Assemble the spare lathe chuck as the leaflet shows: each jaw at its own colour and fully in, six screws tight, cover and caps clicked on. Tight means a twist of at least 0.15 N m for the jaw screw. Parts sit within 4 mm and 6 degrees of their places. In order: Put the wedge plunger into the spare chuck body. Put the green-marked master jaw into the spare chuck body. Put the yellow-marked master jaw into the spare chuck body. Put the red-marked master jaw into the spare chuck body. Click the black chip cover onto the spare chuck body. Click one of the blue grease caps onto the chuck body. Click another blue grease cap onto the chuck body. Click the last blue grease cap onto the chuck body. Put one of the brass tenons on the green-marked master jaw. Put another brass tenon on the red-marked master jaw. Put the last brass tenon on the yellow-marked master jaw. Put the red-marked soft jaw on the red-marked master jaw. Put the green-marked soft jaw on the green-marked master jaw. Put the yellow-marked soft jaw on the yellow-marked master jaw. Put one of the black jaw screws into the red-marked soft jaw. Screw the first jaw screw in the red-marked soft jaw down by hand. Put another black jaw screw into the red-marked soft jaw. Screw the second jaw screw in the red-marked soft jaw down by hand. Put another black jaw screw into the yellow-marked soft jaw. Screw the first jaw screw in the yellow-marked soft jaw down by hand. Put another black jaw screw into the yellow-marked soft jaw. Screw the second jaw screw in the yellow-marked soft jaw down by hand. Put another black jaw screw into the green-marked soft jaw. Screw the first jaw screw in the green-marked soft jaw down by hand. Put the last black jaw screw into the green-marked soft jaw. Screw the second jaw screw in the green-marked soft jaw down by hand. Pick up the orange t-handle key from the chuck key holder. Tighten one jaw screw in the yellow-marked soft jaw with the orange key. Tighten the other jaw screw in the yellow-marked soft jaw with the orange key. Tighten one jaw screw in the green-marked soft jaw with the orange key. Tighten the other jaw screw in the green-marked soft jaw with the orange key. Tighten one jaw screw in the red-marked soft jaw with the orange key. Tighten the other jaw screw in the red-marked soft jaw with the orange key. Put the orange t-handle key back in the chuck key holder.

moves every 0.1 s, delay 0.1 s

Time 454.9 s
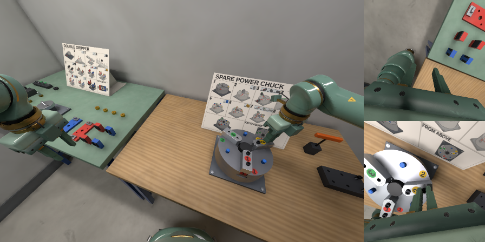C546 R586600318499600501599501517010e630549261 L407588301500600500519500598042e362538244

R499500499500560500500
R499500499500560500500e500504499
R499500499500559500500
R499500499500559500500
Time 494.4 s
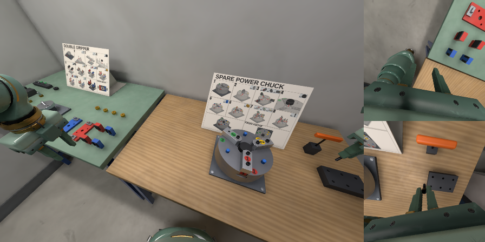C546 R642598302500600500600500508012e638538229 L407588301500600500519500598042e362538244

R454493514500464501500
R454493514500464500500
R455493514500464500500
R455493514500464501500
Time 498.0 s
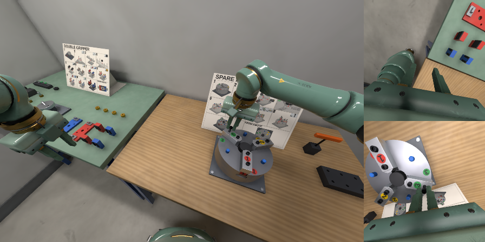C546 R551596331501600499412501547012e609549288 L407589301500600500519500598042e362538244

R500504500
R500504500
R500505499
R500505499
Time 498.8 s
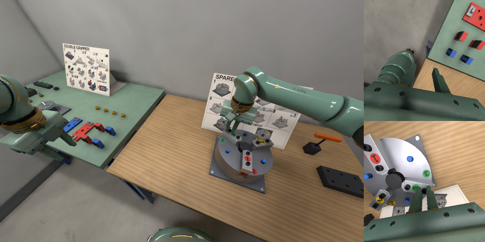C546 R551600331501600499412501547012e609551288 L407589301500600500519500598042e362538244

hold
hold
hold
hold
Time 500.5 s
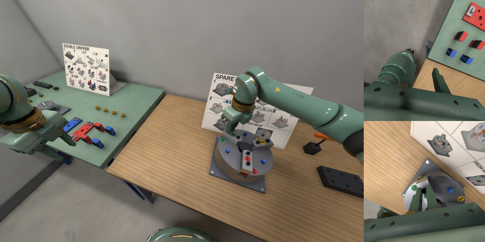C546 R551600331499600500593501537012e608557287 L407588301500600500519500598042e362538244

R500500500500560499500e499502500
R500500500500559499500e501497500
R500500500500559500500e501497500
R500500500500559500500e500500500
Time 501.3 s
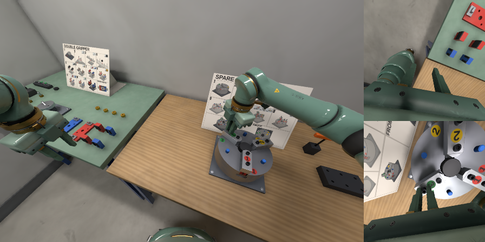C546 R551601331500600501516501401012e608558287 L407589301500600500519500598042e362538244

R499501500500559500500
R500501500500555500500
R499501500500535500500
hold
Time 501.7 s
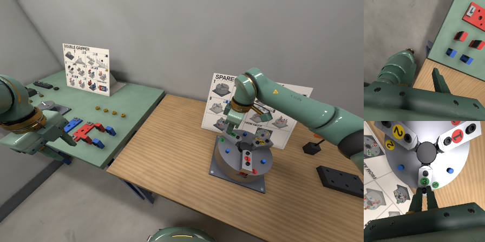C546 R551601331500600500439501421012e607559287 L407589301500600500519500598042e362538244

hold
hold
R500501500500475500515
R500501500500450500508
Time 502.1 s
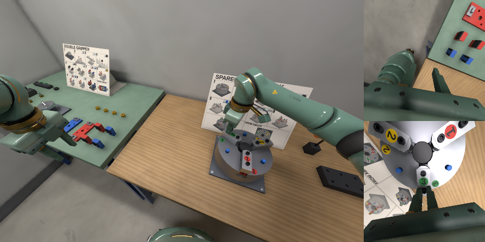C546 R551601331500600500439501421012e606560287 L407589301500600500519500598042e362538244

R500501500500441500500
R500501500500440500500
R500500500500441500500
R500499499500441500500
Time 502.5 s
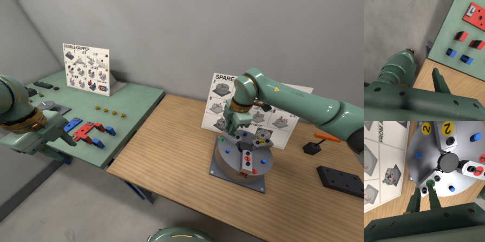C546 R551601331500600500521500402020e608554287 L407589301500600500519500598042e362538244

R500499499500440500500
R501499499500441500500
R501499499500440500500
R500499499500440500500
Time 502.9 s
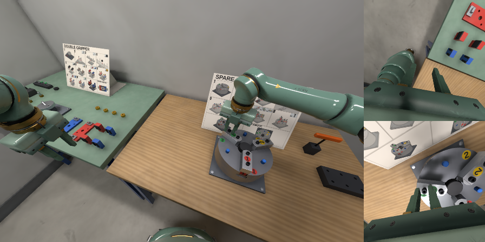C546 R551601331500600500589500455020e609548288 L407589301500600500519500598042e362538244

R500499499500441500500
R500499500500441501500
R500499500499441501500
R500500499500440500500
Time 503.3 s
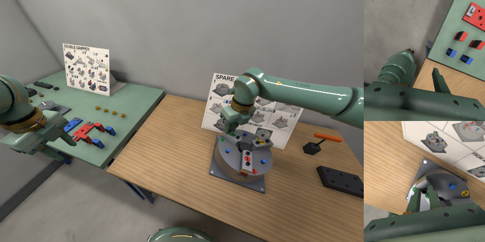C546 R551601331499600500591501542020e609543288 L407589301500600500519500598042e362538244

R500500499500441500500
R501499500500441500500
R501499500500441500500
R500499499500441500500
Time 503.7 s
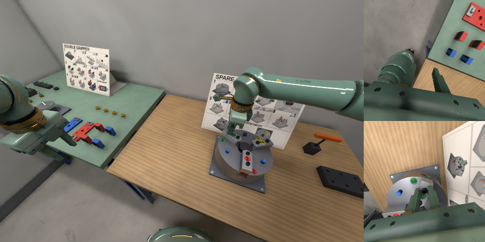C546 R551601331500600499534501594020e609538289 L407589301500600500519500598042e362538244

R500499499500441500500
R500499500500441501500
R500500500500441501500
R501500500500449500480
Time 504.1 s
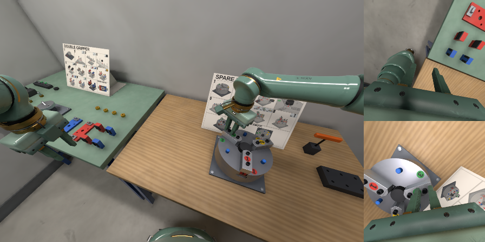C546 R551601331500600500439500579020e608534289 L407589301500600500519500598042e362538244

R501499499500491499500
R500499499500535500500
R500499499500555500500
R500499499500559500500
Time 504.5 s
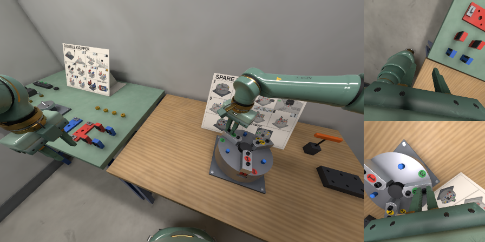C546 R551601331500600500443500582012e608533289 L407589301500600500519500598042e362538244

R500499499500560500500
R500499499500559500500
R500499499500559500500
R500499499500560500500
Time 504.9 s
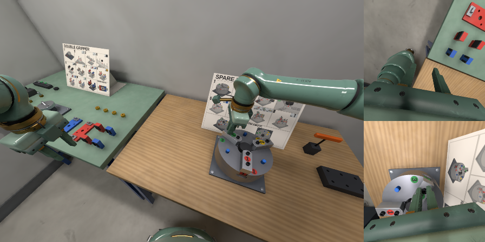C546 R551601331500600500529500596012e609537289 L407589301500600500519500598042e362538244

R500499499500559500500
R500499499500558500500
R500499499500559500500
R500499499500559500500
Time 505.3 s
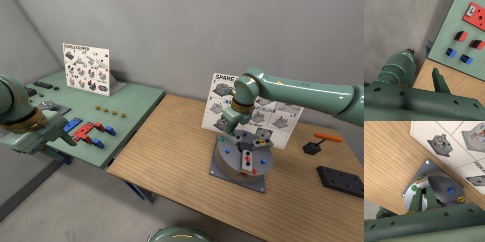C546 R551601331499600500593501537012e610542288 L407589301500600500519500598042e362538244

R500499499500559500500
R500499499500559500500
R500499500500559500500
R500499500500559500500
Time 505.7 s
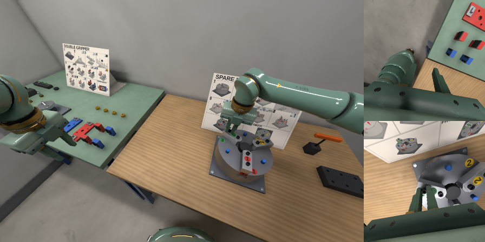C546 R551601331499600500587501451012e610547288 L407589301500600500519500598042e362538244

R500499500500559500500
R500499500500559500500
R500499500500559500500
R500499500500559500500
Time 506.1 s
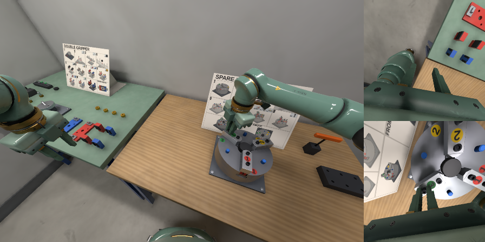C546 R551601331500600500516501401012e609552287 L407589301500600500519500598042e362538244

R500499500500560500500e496517499
R500499500500555500500
R500499500500534500500
hold
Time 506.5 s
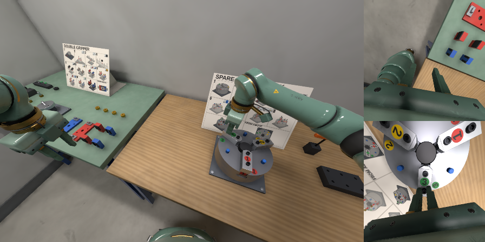C546 R551601331500600500438500421012e607558287 L407589301500600500519500598042e362538244

hold
R500499500500500500500
hold
R500499500500496500514
R500499500500475500508
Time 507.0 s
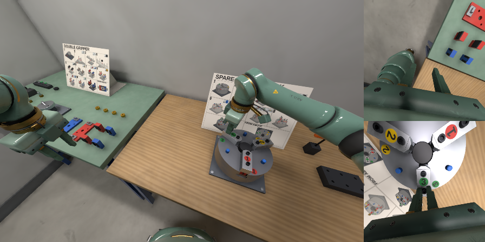C546 R551601331500600500435500424012e607559287 L407589301500600500519500598042e362538244

R500499499500453500500
R500499499500443500500
R500499499500441500500
R500499499500441500500
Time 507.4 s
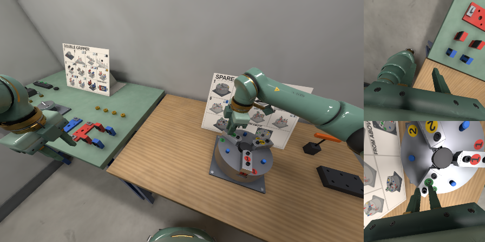C546 R551601331500600500500500400020e608555287 L407589301500600500519500598042e362538244

R500500499500441500500
R500500499500441500500
R500499500500441501500
R500499500500440501500
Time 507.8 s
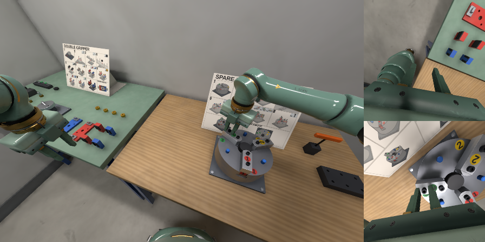C546 R551601331500600500577500437020e609549288 L407589301500600500519500598042e362538244

R500499499500441500500
R500499499500441500500
R500499500500440500500
R501499500500441500500
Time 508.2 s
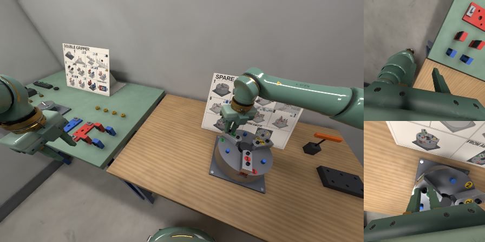C546 R551601331500600500598500521020e609543288 L407589301500600500519500598042e362538244

R500499500500441501500
R500499499500440501500
R500499499500441500500
R500499500500441500500
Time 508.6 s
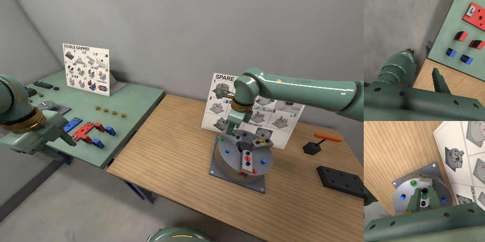C546 R551601331500600499545501589020e609539289 L407589301500600500519500598042e362538244

R500499500500441500500
R501500499500441500500
R501500499500441500500
R500499500500441501500
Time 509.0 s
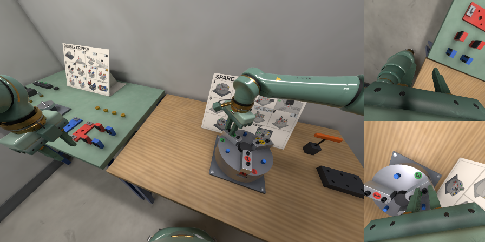C546 R551601331501600500458501591020e608534289 L407589301500600500519500598042e362538244

R500499500500449500480
R500499500500490500500
R500500499499535500500
R500500499500556500500
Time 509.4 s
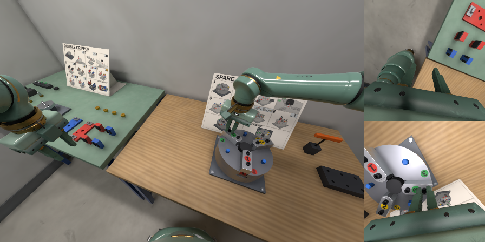C546 R551601331501600500426501568011e608532289 L407589301500600500519500598042e362538244

R500500499500560500500
R500500499500560500500
R500500499500560500500
R500500499500560500500
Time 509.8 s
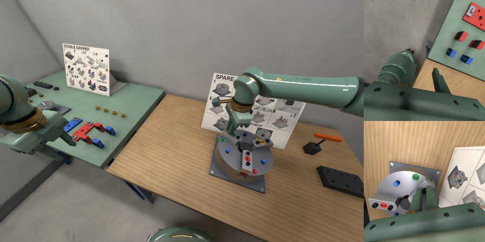C546 R551601331500600499507501600011e609535289 L407589301500600500519500598042e362538244

R500500499500559500500
R500500499500560500500
R500500499500560500500
R500500499500559500500
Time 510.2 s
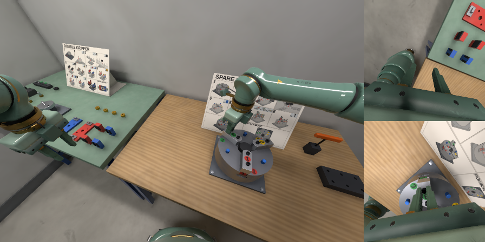C546 R551601331499600500582501557011e609540288 L407589301500600500519500598042e362538244

R500500499500559500500
R500500500500560500500
R500500500500560500500e498516500
R500500500500560500500
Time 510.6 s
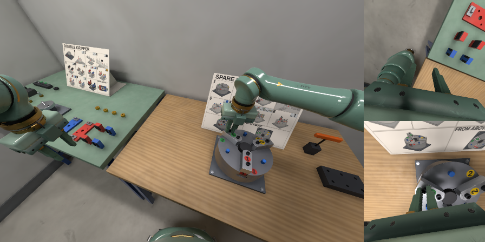C546 R551601331499600500596501471011e610545288 L407589301500600500519500598042e362538244

R500500500500558500500
R500500500500559500500
R500500500500560500500
R500500500500559500500
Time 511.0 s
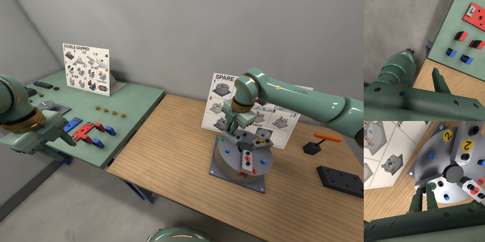C546 R551601331500600501538501407011e609551287 L407589301500600500519500598042e362538244

R500499500500559500500
R500499500500560500500
R500499500500556500500
R500499500500534500500
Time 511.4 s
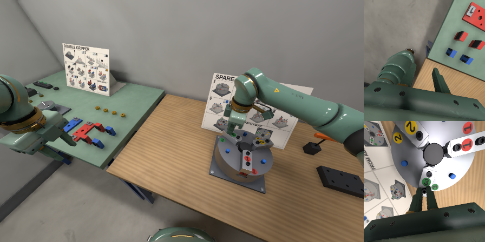C546 R551601331500600500451501413011e608556287 L407589301500600500519500598042e362538244

R500499500500512500500
hold
hold
R500499500500475500514
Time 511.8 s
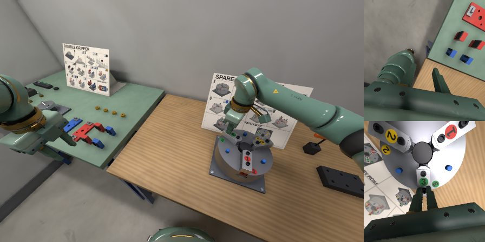C546 R551601331500600500435500424011e607559287 L407589301500600500519500598042e362538244

R500499500500450500509
R500499499500440500500
R500500499500440500500
R500500499500441500500
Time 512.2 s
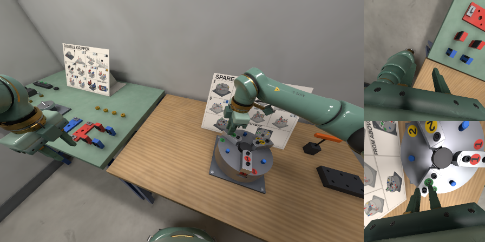C546 R551601331500600501499501400020e608554287 L407589301500600500519500598042e362538244

R500499499500441500500
R500499499500441501500
R500499500500441501500
R500499500500441500500
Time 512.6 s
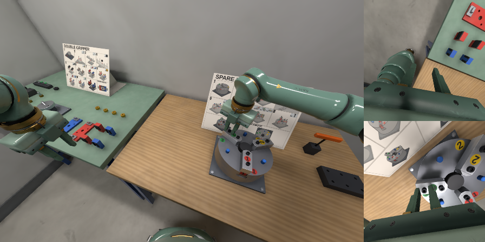C546 R551601331499600500578501437020e609548288 L407589301500600500519500598042e362538244

R500499500500441500500
R500500499500440500500
R500500499500440500500
R500499499500440500500
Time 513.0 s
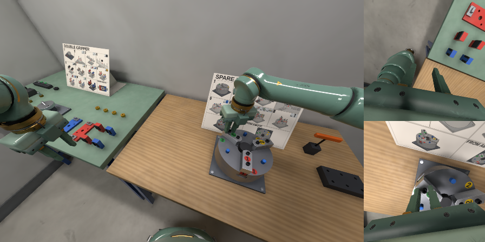C546 R551601331500600500598500521020e610543288 L407589301500600500519500598042e362538244

R500499500500441500500
R500499500500441500500
R501499499500441501500
R501499499500441501500
